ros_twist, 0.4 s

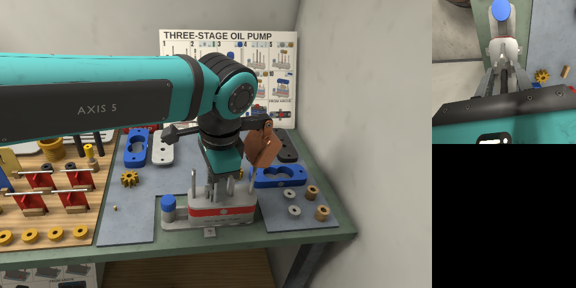R 621 -74 92, 0 0 -100, 46 89 0, 40. Camera 337 -333 512, 57 53 -63, 71 -70 5

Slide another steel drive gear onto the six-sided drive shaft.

twist: {linear: {x: 0.000, y: 0.000, z: -0.002}, angular: {x: 0.00, y: 0.00, z: 0.00}}
gripper: {position: 0.051}
